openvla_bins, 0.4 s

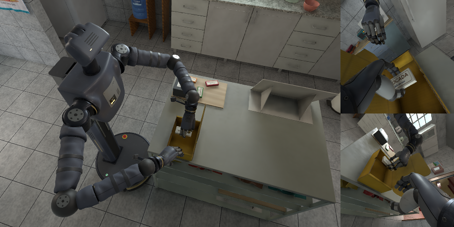R 19 229 1016, 42 49 76, 46 -84 29, 39, tips 15 20 124, 21 74 125, 4 74 125, -13 75 121, -27 77 109. L 80 104 1165, -1 57 82, 22 -80 56, 40, tips 15 -17 124, 24 -72 126, 7 -73 125, -10 -43 56, -22 -42 50. Base. Camera 2002, 1 -56 -83

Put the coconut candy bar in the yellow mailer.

128 128 128 128 128 128 105 128 128 128 128 128 128 128 128 128 128 128 128 128 128 128 126 138 122 130 134 137 68 129 128 128 128 128 128 127 129 128 128 128 128 128 128 128 128 128 128
